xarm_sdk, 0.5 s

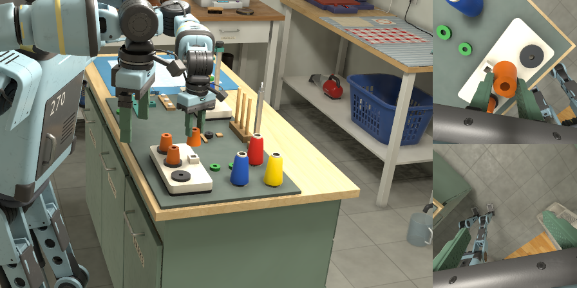R 400 -407 432, 0 0 -100, 0 -100 0, 110. L 418 167 177, 0 0 -100, -59 -81 0, 34. Base. Camera 714 -1513 936, -12 90 -42, 98 17 8
right.set_servo_cartesian([400.4, -407.4, 431.6, 179.9, 0.1, 0.0])
right.set_gripper_position(850)
left.set_servo_cartesian([418.1, 166.7, 176.5, 180.0, 0.2, -35.9])
left.set_gripper_position(259)
base.move(0.0, 0.0, 0.0)

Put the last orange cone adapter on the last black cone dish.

right.set_servo_cartesian([400.3, -407.5, 431.8, 179.9, 0.1, 0.1])
left.set_servo_cartesian([398.9, 104.7, 170.0, 179.8, -0.2, -40.6])
left.set_gripper_position(0)
base.move(-0.2, 0.1, 0.0)
